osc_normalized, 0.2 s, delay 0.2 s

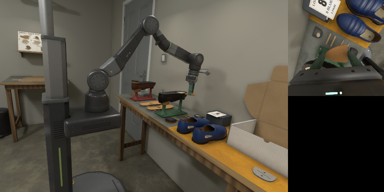R 643 -200 198, 0 0 -100, -86 -51 0, 76. Base. Camera -184 -858 394, 54 81 -24, 84 -54 8

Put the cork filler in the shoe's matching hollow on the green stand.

[0.059, 0.165, 0.028, -0.001, 0.002, -0.218, -0.34, 0.000, 0.000, 0.000]
